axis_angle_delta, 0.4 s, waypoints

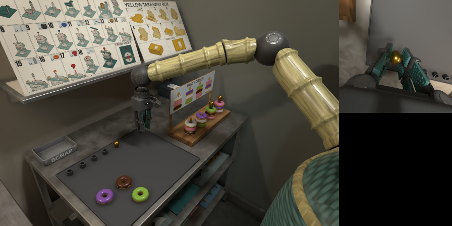R 794 110 119, 1 1 -100, -37 93 0, 23. Base. Camera 30 417 647, 75 -44 -49, -48 -87 4

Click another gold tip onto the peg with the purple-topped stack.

position: -7.6 -11.1 4.7; rotation: -0.28 0.96 0.05 0.6; gripper: 0.0
base: 0.0 0.0 0.0
